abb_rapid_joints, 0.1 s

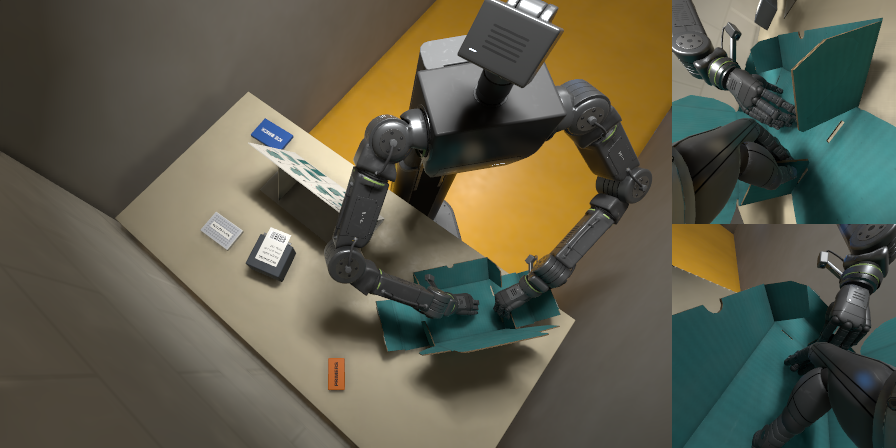R joints 48 32 -96 88 79 -29 -41, 385 -24 13, 1 3 -100, 4 100 3, 81, tips 13 -10 102, 18 89 104, 3 90 105, -10 90 102, -23 88 86. L joints 25 43 -65 101 49 -35 -46, 423 102 42, 38 5 -92, -5 100 3, 0, tips 13 -33 104, 17 -44 105, 3 -44 105, -11 -43 102, -23 -42 92. Torso joints 839. Base. Camera 524 -354 1264, -35 0 -94, 15 99 -6
T_ROB_R: MoveAbsJ [48.2,32.0,-96.0,87.7,78.7,-28.8,-40.7], vmax, fine, tool0;
T_ROB_R: g_MoveTo 80.6;
T_ROB_R: Set_thumb [12.8,-9.7,102.3];
T_ROB_R: Set_index [17.7,89.1,104.2];
T_ROB_R: Set_middle [2.9,89.8,105.3];
T_ROB_R: Set_ring [-10.4,90.2,101.8];
T_ROB_R: Set_little [-23.5,88.1,85.6];
T_ROB_L: MoveAbsJ [24.9,43.4,-64.6,100.9,48.9,-34.9,-46.2], vmax, fine, tool0;
T_ROB_L: g_MoveTo 0.0;
T_ROB_L: Set_thumb [12.6,-32.6,104.5];
T_ROB_L: Set_index [16.9,-43.7,105.4];
T_ROB_L: Set_middle [2.9,-44.1,104.6];
T_ROB_L: Set_ring [-11.1,-43.1,102.3];
T_ROB_L: Set_little [-22.9,-42.3,92.1];
Set_torso [839.4];
Set_base [0.0,0.0,0.0];

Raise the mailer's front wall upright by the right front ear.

T_ROB_R: MoveAbsJ [47.6,30.5,-96.5,85.1,78.4,-29.1,-40.5], vmax, fine, tool0;
T_ROB_R: Set_thumb [15.8,-6.7,102.3];
T_ROB_R: Set_index [17.7,89.4,104.4];
T_ROB_R: Set_middle [-0.3,90.8,107.0];
T_ROB_R: Set_ring [-10.4,89.6,101.7];
T_ROB_R: Set_little [-23.4,88.2,85.7];
T_ROB_L: MoveAbsJ [25.1,43.0,-64.9,99.8,49.9,-34.5,-46.8], vmax, fine, tool0;
T_ROB_L: Set_thumb [19.6,-61.6,89.5];
T_ROB_L: Set_index [15.9,-29.7,99.4];
T_ROB_L: Set_middle [3.9,-39.1,102.6];
T_ROB_L: Set_ring [-10.1,-39.1,100.3];
T_ROB_L: Set_little [-22.9,-39.3,91.1];
Set_torso [838.0];
Set_base [0.0,0.1,0.0];
